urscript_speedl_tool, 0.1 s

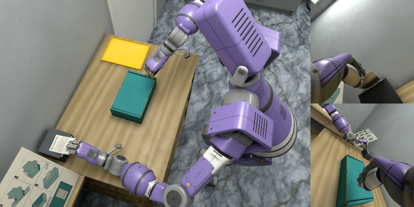R -31 984 677, -24 97 2, -72 -17 -67, 0, tips 15 41 124, 23 50 125, 6 50 125, -10 41 60. L -377 1026 344, -86 42 27, 40 91 -13, 0, tips 15 -41 124, 23 -52 125, 6 -51 125, -10 -42 56. Base. Camera 1994, -1 88 47, 100 2 0

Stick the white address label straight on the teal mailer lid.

speedl(in_tool([0.000, 0.000, 0.000, 0.00, 0.00, 0.00]), a=5) # right
rq_move(255) # right
set_thumb([0.000, 0.000, 0.000]) # right
set_index([0.000, 0.000, 0.000]) # right
set_middle([0.000, 0.000, 0.000]) # right
set_ring([0.000, 0.000, 0.000]) # right
speedl(in_tool([0.001, -0.057, -0.062, 0.10, 0.00, -0.01]), a=5) # left
rq_move(255) # left
set_thumb([0.000, 0.000, 0.000]) # left
set_index([0.000, 0.000, 0.000]) # left
set_middle([0.000, 0.000, 0.000]) # left
set_ring([0.000, 0.000, 0.000]) # left
set_base([0.000, 0.000, 0.00])
